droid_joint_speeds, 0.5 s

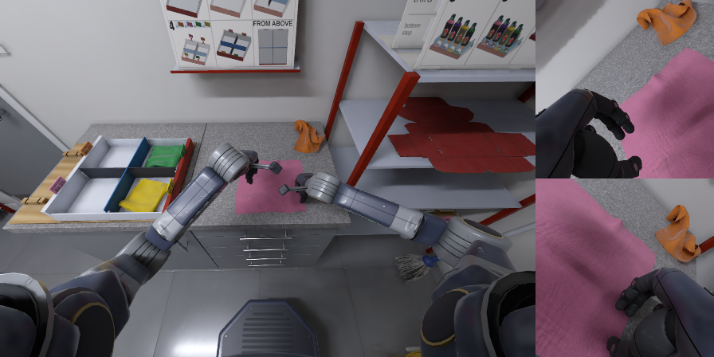R joints 46 57 -101 97 23 -64 62, 512 -124 16, 1 0 -100, 100 7 1, 32, tips 15 23 124, 24 70 125, 6 70 125, -10 40 66, -21 39 59. L joints 21 39 -58 101 11 -86 37, 523 53 117, 6 -1 -100, -99 13 -6, 28, tips 15 -26 124, 23 -68 125, 6 -68 125, -10 -40 66, -21 -39 60. Torso joints 651. Base. Head 0 52. Camera 108 0 635, 61 0 -79, 0 -100 0

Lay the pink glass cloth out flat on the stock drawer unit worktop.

[0.00, 0.04, 0.04, 0.04, 0.05, -0.05, -0.02, 0.67, 0.000, 0.000, 0.000, 0.000, 0.000, 0.000, 0.000, 0.000, 0.000, 0.000, 0.000, 0.000, 0.000, 0.000, 0.000, 0.01, 0.04, 0.04, -0.10, 0.04, 0.08, -0.05, 0.71, 0.000, 0.000, 0.000, 0.000, 0.000, 0.000, 0.000, 0.000, 0.000, 0.000, 0.000, 0.000, 0.000, 0.000, 0.000, 0.000, 0.000, 0.000, 0.000, 0.00, 0.00]
